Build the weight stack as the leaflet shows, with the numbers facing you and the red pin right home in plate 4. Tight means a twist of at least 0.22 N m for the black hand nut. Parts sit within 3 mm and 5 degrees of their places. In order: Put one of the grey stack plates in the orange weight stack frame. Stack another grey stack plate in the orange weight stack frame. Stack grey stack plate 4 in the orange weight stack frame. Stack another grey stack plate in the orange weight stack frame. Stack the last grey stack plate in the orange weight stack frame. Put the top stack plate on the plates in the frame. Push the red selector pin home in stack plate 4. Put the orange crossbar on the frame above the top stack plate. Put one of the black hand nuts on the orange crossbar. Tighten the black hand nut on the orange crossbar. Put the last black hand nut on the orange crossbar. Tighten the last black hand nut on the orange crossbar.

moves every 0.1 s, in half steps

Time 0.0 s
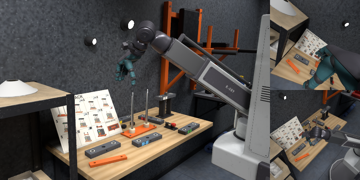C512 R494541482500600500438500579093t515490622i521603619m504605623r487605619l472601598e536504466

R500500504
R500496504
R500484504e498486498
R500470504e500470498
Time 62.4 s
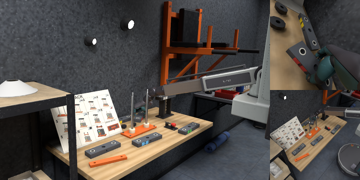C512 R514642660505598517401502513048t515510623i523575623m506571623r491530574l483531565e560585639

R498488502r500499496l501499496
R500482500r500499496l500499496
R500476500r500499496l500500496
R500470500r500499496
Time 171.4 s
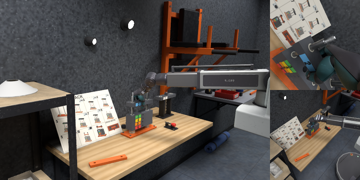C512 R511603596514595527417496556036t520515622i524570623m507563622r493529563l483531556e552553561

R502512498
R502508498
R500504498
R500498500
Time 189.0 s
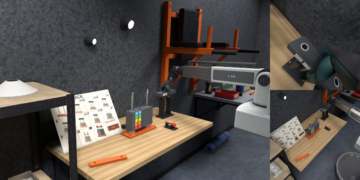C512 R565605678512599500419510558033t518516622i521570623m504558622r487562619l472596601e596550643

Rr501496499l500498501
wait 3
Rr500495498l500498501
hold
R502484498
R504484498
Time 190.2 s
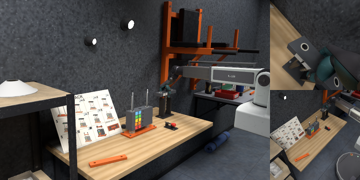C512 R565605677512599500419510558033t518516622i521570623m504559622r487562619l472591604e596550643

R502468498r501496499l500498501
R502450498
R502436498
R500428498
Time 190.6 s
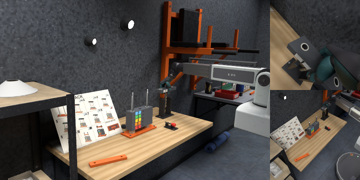C512 R565597677512599500419510558034t518516622i521570623m504559622r488562620l472589604e596545642

R500418494500502498500l500498501
R502408492
R501404490500504500500
R501404486498506500500
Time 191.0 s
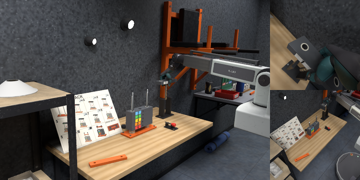C512 R565580675512599500421510560034t518516622i521570623m504559622r488562620l472587605e596531641

R501406478498508500500l500498500
R500410472500510500500
R500422462500512500500
R499438452500514498500l500504499
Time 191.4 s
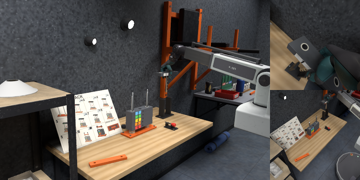C512 R565564668512599498426510566034t518516622i521570623m504559622r488562620l472585605e596517634

R499462440500518498500l500506499
R496482430500518500500
R494498424500516500500
R492506420500514500500l500499500
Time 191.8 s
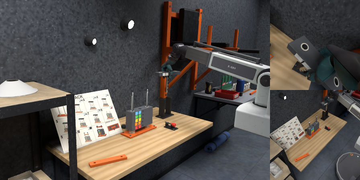C512 R563564653511599497435510575034t518516622i521570623m504559622r488562620l472591604e594515619

R490508418
R486504419
R482496421498498500500l500503499
R476490421498494500500
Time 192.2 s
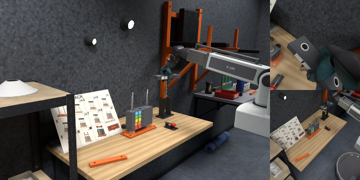C512 R560567636511599497436509576034t518516622i521570623m504559622r488562620l472591603e592518602

R472484423498490498500
R466480426498486500500
R460480428500484500500
R456480430500484500500
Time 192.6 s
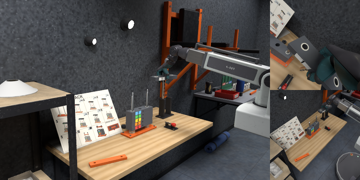C512 R551566619512599499428509569034t518516622i521570623m504559622r488562620l472593603e588518589

R450484435498484500500
R447486439498486500500
R443490443498488500500
R441494447498490500500
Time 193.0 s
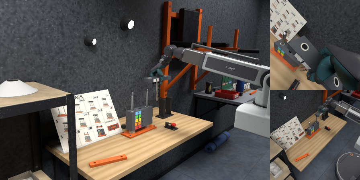C512 R539566606512599499422510561034t518516622i521570623m504559622r488562620l472593603e579518579

R437498451498492502500
R435500455500494502500
R434504462500496500500
R436508469498496500500
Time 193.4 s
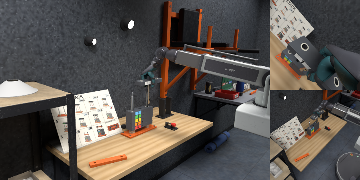C512 R524569596512599500419509558034t518516622i521570623m504559622r488562620l472593603e567520572

R443506481
R454504493
R466502500
R478498505
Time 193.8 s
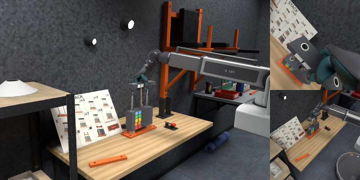C512 R514573595511599499419510557034t518516622i521570623m504559622r488562620l472593603e557523571

R486494509
R490492509
hold
hold
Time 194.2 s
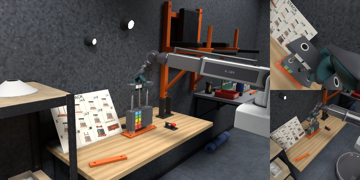C512 R512574596511599499419509557034t518516622i521570623m504559622r488562620l472593603e554524572

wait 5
R502486502
hold
hold
hold
R502492502502498500500
R502498502
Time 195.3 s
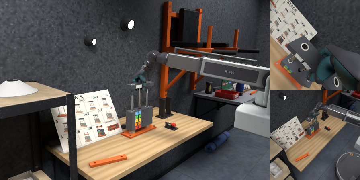C512 R512575596511599500418509557034t518516622i521570623m504559622r488562620l472593603e554525572

R502504502
R502508502
R502508502
R502508500
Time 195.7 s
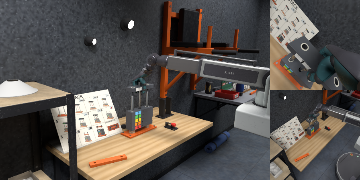C512 R512579597511599500418509557034t518516622i521570623m504559622r488562620l472593603e554529572

R502508500
R502510500
R502506502
R502502502
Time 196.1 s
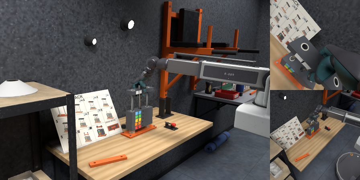C512 R512584596511599500418509557034t518516622i521570623m504559622r488562620l472593603e554533572

R502500500
R502496500
hold
hold
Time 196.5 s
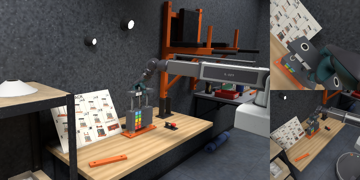C512 R513586596511599500418509557034t518516622i521570623m504559622r488562620l472593603e554534572

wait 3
R500488500
R500490500
R500492502
R502494502
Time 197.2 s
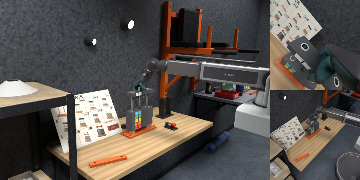C512 R512586596511599500418509557034t518516622i521570623m504559622r488562620l472593603e554535572

R502496502
R500496500
R500496500
R502494500
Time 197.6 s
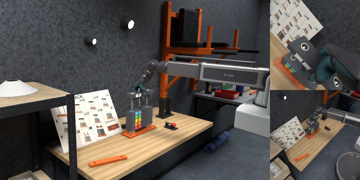C512 R512589596511599500418509557034t518516622i521570623m504559622r488562620l472593603e554537572

R502490502
hold
hold
hold
R502492500
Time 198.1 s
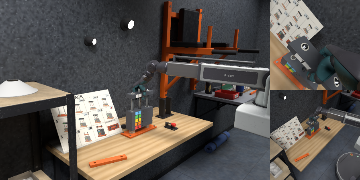C512 R512589596511599500418509557034t518516622i521570623m504559622r488562620l472593603e554537572

R502498500
R500506502
R502510502
R502514502
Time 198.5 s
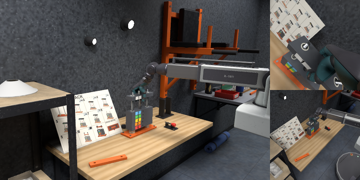C512 R512592596511599500418509557034t518516622i521570623m504559622r488562620l472593603e554540572

R502516500
R502516500502502502500
R502514500
R500508500
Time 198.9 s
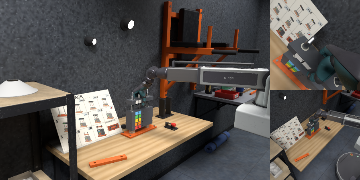C512 R512599596511599501419508557034t518516622i521570623m504559622r488562620l472593603e555546572

R500504502500500500500
R502500502
R502496502
R502498502
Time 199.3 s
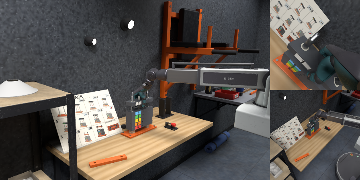C512 R512601596511599501419508557033t518516622i521570623m504559622r488562620l472593603e554548572

R500498502
hold
hold
R502494502
R502488502498500498500
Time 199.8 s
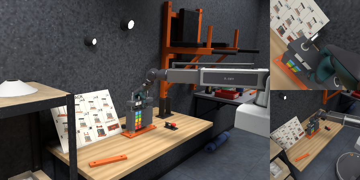C512 R512601596511599501419509557033t518516622i521570623m504558622r488562620l472593603e554548572

R502486502
R502484500
hold
hold
hold
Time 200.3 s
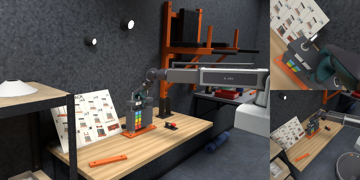C512 R513601596511599500419509557033t518516622i521570623m504559622r488562620l472593603e554547572

hold
R502490502
R502492500
R502494500
R500492500
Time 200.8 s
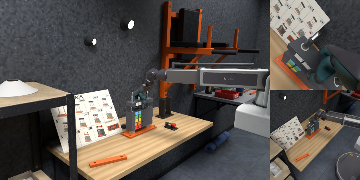C512 R513602596511599500419509557033t518516622i521570623m504559622r488562620l472593603e554548572

R500490502
R502488500
R502488500
hold
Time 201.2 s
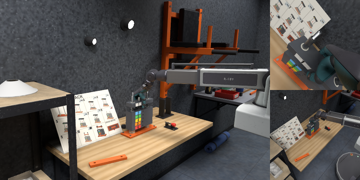C512 R512603596511599500419509557033t518516622i521570623m504559622r488562620l472593603e554549572

hold
hold
R504496500t500514497i500491498m500496498r500498499
Rt500501500i500499500m500499500r500500501
Rt500499500i500501500m500501500r500501500
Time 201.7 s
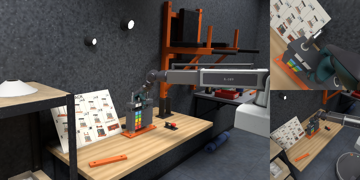C512 R513604596511599500419509557035t518515622i521571623m504559622r488563620l472593603e554549572

Rt500499500l500501500
Ri500499500r500500499l500502499
Rt499501499i500499500m500498499r500500499
Rt498498499i500502500m500502499r500503499l500504498
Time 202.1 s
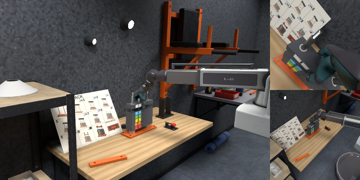C512 R512603596511599500419509557044t519511623i521575623m504565624r488567620l472594602e554549572

R502494500t496495499i500507500m500508499r501508499l500506497
Rt495492499i500512500m501515498r501514499l500506497
Rt495493498i500513499m501512497r501514499
Rt498496500i500506500m501516497r500514499l500502499
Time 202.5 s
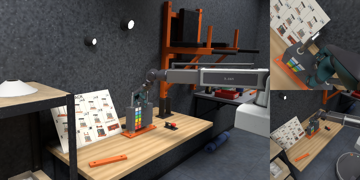C512 R513602596511599500419509557065t515503621i521586623m504580622r488581619l471600599e554548572

Rt500501500i500501500m500508500r499506500
Rt501504501i500498500m500502501
Rt501504501
Rt500503500
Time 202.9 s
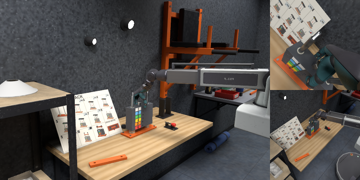C512 R513602596511599500419509557067t515504622i521586623m504587622r488587619l471601599e554548572

Rt500503500l500499500
Rt500503500l500499501
Rt500503500l500498501
Rl501498501
hold
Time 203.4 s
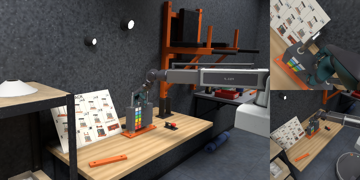C512 R513603596511599500419509557063t515508622i521586623m504587622r488587619l472598600e554548572

Rl500498501
R502500502l500498501
Rl500497502
R502500502
R502500500l500498501
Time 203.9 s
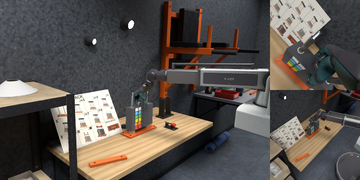C512 R513603596511599500419509557063t515509622i521586623m504587622r488587619l472596602e554549572

R502500500l500498501
hold
R502500502l500498501
Rl500498501
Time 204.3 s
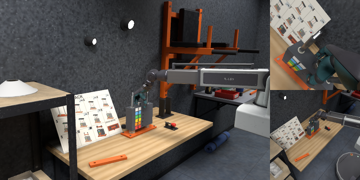C512 R513603596511599500419509557062t515509622i521586623m504587622r488587619l472593603e554549572

R502502500l500498501
R502502500l500498501
R502502500l500498501
Rl500498501
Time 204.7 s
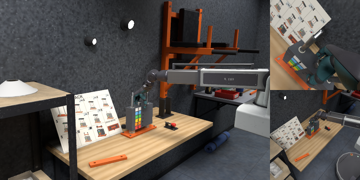C512 R513603595511599500419509557062t515509622i521586623m504587622r488587619l472591604e555549571

R502502502l500497501
R504502502
hold
R502502502
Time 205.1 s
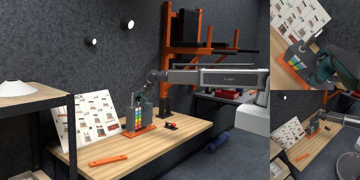C512 R514604595511599500419509557062t515509622i521587623m504587622r488587619l472588605e555549571

hold
R500500502
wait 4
R500502502
hold
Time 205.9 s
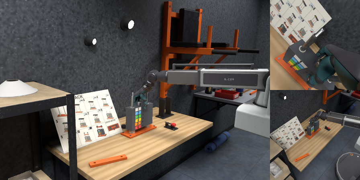C512 R514604595511599500419509557062t515509622i521587623m504587622r488587619l472588605e555550571

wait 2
R500498502t500496500i500503500m500503500r500503500l500503499
R500496502t500495500i500504500m500504500r500505500l500504499
R500492502
R500486502
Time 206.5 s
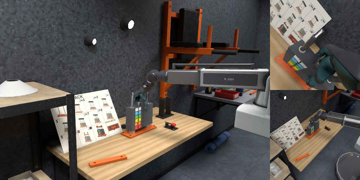C512 R514603595511599500419509557070t515505622i521590623m504590622r487591619l472591604e555549571

R500478502
R502468502
R502452502
R500442504
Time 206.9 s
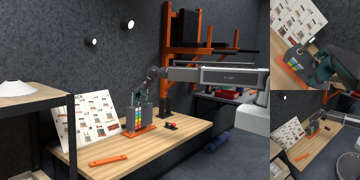C512 R514596595511599500419509557071t515505622i521591623m504591622r487592619l472591603e555543571

R500444502
R500456502
R500474502
hold
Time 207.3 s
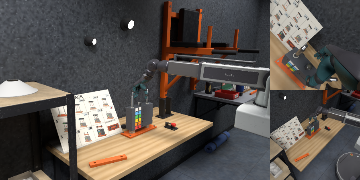C512 R513587595511599500419509557071t515505622i521591623m504591622r487592619l472591603e555535571

R502498502
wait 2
Rt500498500i499502499m500496500r500499500
Rt500494500i497506498m500481496r500488500l501495502
Rt500489500i496510497m500464487r501460489l502475502
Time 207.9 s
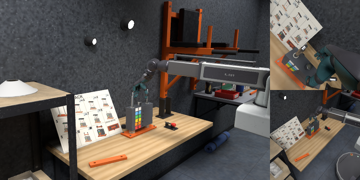C512 R514587595511599500419509557071t515503622i520593622m504585622r487589619l472591604e555535571

Rt500488500i496511497m501456474r503448473l507452489
Rt500491500i497507498m502468474r503456465l509450470
Rl507467468
Rm501494492l504487477
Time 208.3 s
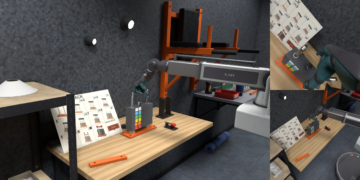C512 R514587595511599500419509557066t515491622i516603619m506541595r490534587l480536582e555535571

Rm500495492r501498495l502498493
R500496504t500502500i500499501r501498493l501499495
R504476506500504500500t500505500i500496501
R512452507498510502500t500508500i499493502r500499496
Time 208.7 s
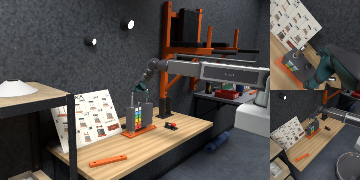C512 R514584596511599500419509558062t515492622i516602619m506536587r491531579l482533571e555533571

R533432518496528506500t500510500i499491503
R554420529494548508500t500511500
R562432537493558510500t500511500i500492502
R564454543493560514500t500509500i500492502
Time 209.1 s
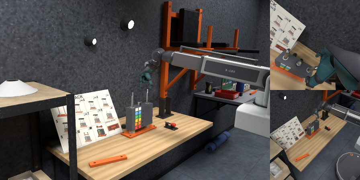C512 R523569600504600493440508580044t515505622i515592622m506536587r491531578l482532570e563521572

R563478551495562516500t500502500i500495501
R559496557495560520500t500500499i500495501
R557526557497560522500t500499500
R559554553501560522500t500501500
